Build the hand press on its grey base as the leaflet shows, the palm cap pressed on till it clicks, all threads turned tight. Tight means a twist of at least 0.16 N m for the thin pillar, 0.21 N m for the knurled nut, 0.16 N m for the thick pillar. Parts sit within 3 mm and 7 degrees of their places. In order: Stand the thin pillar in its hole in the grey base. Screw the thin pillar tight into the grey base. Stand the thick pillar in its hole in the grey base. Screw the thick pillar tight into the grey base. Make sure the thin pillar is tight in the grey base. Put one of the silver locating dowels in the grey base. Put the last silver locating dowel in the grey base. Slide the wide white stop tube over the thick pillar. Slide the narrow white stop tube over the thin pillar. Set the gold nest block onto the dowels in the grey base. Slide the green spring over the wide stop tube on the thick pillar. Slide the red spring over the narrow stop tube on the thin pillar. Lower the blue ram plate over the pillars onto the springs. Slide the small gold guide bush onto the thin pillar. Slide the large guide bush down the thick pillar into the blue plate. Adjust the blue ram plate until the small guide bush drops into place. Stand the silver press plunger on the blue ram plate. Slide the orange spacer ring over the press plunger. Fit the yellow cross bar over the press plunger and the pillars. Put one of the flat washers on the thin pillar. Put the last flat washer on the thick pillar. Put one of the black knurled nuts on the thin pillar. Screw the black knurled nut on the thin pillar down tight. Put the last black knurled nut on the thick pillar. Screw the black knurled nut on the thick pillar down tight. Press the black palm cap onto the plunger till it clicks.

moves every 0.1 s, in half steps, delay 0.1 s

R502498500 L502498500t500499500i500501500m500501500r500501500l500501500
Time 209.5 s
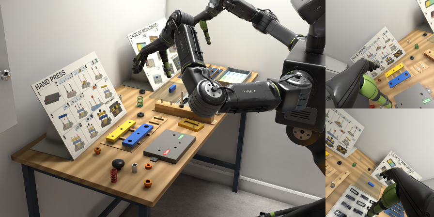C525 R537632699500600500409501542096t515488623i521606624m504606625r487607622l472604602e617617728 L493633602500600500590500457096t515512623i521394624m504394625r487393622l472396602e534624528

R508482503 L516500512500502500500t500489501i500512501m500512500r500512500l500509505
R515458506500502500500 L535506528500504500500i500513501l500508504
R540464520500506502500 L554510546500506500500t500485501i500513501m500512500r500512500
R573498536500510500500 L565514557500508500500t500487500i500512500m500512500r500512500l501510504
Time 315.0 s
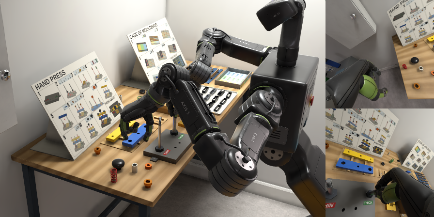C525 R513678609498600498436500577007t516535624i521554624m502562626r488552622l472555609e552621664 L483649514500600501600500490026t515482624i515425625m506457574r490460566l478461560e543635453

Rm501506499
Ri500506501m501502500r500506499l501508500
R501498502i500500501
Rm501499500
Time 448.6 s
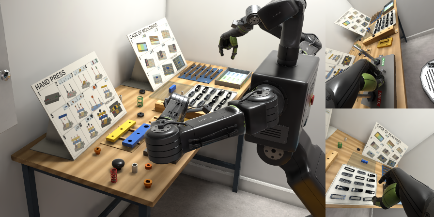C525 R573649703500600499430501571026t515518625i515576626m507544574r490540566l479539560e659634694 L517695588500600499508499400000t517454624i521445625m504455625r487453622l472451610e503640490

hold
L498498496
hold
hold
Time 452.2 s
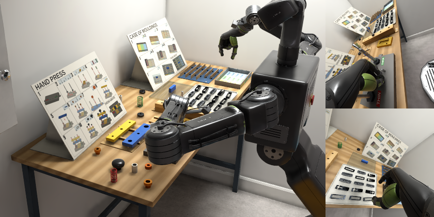C525 R573649703500600499430501571026t515518625i515576626m507544574r490540566l479539560e659634694 L516696589500600499508499400000t517454623i521446625m504455625r487453622l472451610e503641490

L501504497
hold
L499504498m500498500r500498500l500499500
Lm500496500r500496500l500497500
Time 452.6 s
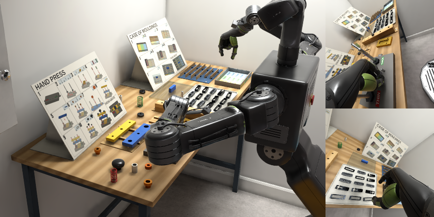C525 R573649703500600499430501571026t515518625i515576626m507544574r490540566l479539560e659634694 L516697588500600499508499400000t517454623i521446625m504455625r487453622l472451610e503641490

L500502500t499499500m500498500r500499500
L502502499i499501500
L501504497m500502501r500503500l500502500
hold
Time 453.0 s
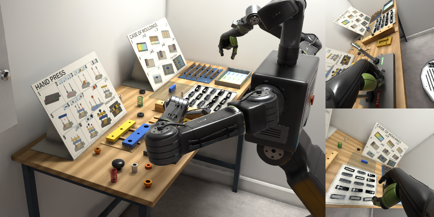C525 R573649703500600499430501571026t515518625i515576626m507544574r490540566l479539560e659634694 L516697589500600499508499400000t516454624i521444625m504454625r487452622l472448610e503642490

hold
Lt499500500m500496500r500497500l501497499
L499502498501500502500t499498499i500502499m500500499r500500499l501501500
Lt499499499m500496499r500497500l500498500
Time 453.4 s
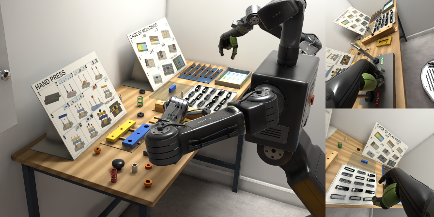C525 R573649703500600499430501571026t515518625i515576626m507544574r490540566l479539560e659634694 L516698588500600499508499400000t517453624i521445625m504454624r487451622l473449609e503642490

Lt499498499m500501500r500502500l500502500
Lm500499500r500499500l500499500
Lm500502501r500502500l500502500
hold
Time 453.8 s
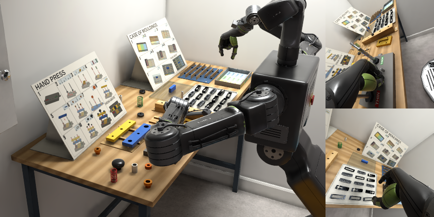C525 R573649703500600499430501571026t515518625i515576626m507544574r490540566l479539560e659634694 L516698588499600499508499400000t516453623i521445625m504454624r487452621l472450609e503642490

L499498498
hold
hold
hold
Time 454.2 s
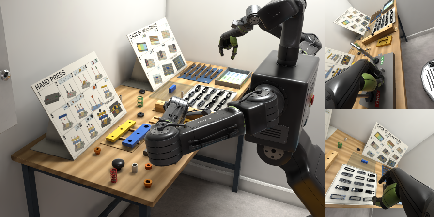C525 R573649703500600499430501571026t515518625i515576626m507544574r490540566l479539560e659634694 L516698588499600499508499400000t516453623i521446625m504454625r487453622l472451609e503642490

hold
Lt499499499m500500499l500499500
Lt499504500i500498500m500495500r500495500l499495500
Lt499512501i500493501m500487501r500487500l499487501
Lt498516501i500491500m500487501r500484500l499485501
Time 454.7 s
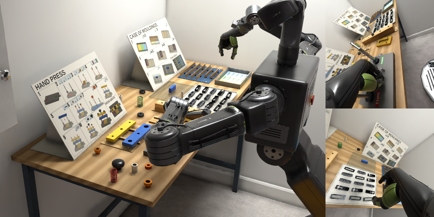C525 R573649703500600499430501571026t515518625i515576626m507544574r490540566l479539560e659634694 L516698588499600499508499400000t516454623i521444625m504453624r487451621l472449609e503642490

Lt499514501i500492500m500489500l500490500
Lm501487500l501494499
Li499497500m501489500r500498500l501497499
Lm501491500
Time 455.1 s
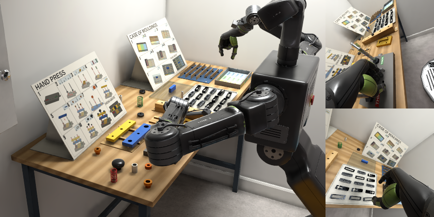C525 R573649703500600499430501571026t515518625i515576626m507544574r490540566l479539560e659634694 L516698588499600499508499400019t515470624i522435625m504437625r487436622l472435609e503642490

L502496499m501496500
L502488499i500501500m501500500
L499476498i500501501m501502500
L499460498m501504500
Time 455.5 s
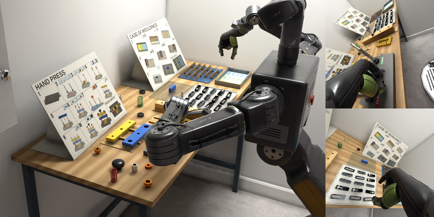C525 R573649703500600499430501571026t515518625i515576626m507544574r490540566l479539560e659634694 L517696588500600499508499400023t515471624i521435625m504430625r487436622l472434609e503641490

L499444498i499501501m501505500
L502422499m500505500
L502404499i499500500m500505499
L502396499m500505499
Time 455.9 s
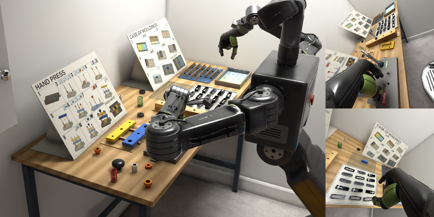C525 R573649703500600499430501571026t515518625i515576626m507544574r490540566l479539560e659634694 L516683589499600499508499400020t515471624i521437626m504433626r487436622l472434609e502634490

L501400497i500498500e498450501
L501414497m501504499e499454503
L501436497m501504499
L502466499
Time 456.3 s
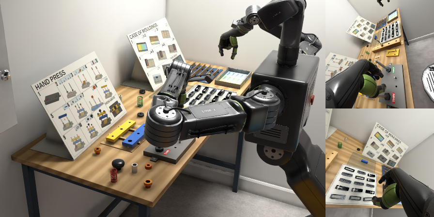C525 R573648703500600499430501571026t515518625i515576626m507544574r490540566l479539560e659634694 L516663588499600499508499400019t515471624i521437626m504436625r487436622l472434609e502625491

Li499498500
L499500498502500499500
Lm500501499
hold
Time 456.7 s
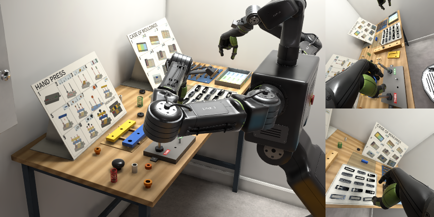C525 R573649703500600499430501571026t515518625i515576626m507544574r490540566l479539560e659634694 L517661588500600499508500400019t515471624i521436625m504437625r487436622l472434609e502625491

L499498498
L498502501498494501500
L496510506494476501500m501501500
L494518512488456499500i500499500m501500500
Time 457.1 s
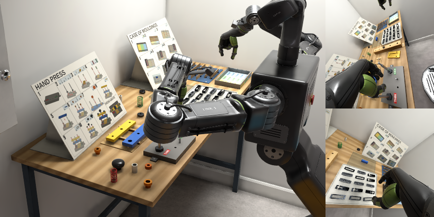C525 R573649703500600499430501571026t515518625i515576626m507544574r490540566l479539560e659634694 L516662589499600498512499401019t515471624i521436625m504437625r487436622l472434609e501624493

L491526518483442497500
L491538518483440497500
L492560515488454497500i499500500
L493584508493472499500e488528535
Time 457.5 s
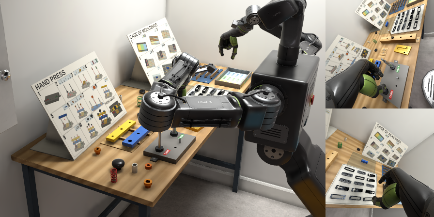C525 R573649703500600499430501571026t515518625i515576626m507544574r490540566l479539560e659634694 L515669592504599488549487414020t515471624i521435625m504436625r487436622l472434609e496623506

L496604502e492548515
L499602498500496500500i499501500e494554507
L501580497
L501554497
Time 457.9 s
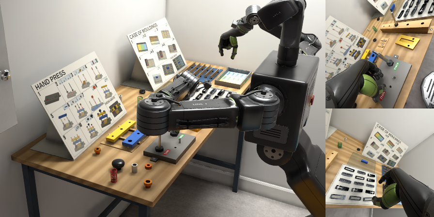C525 R573648703500600499430500571026t515518625i515576626m507544574r490540566l479539560e659634695 L514690593507599486556484419020t515471624i521436625m504436625r487436622l472434609e495633508

L501528497
L501510497
L499500498
hold
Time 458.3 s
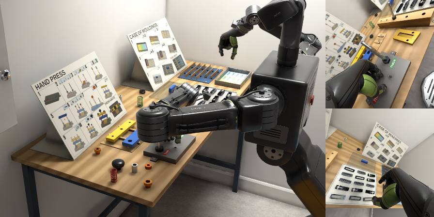C525 R573649703500600499430501571026t515518625i515576626m507544574r490540566l479539560e659634694 L514695593506599486556485419019t515471624i521436625m504436625r487436622l472434609e495636508

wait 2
L501502497
L502504499
L502506499
L499504498501500502500i500501499m500500501
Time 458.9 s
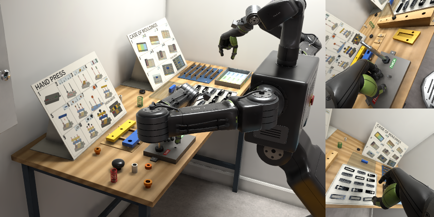C525 R573649703500600499430501571026t515518625i515576626m507544574r490540566l479539560e659634694 L515696593506599486556485419019t515471624i521436625m504436625r487436622l472434609e495636508

L499504498
hold
L501504497i499500500m500500499
hold
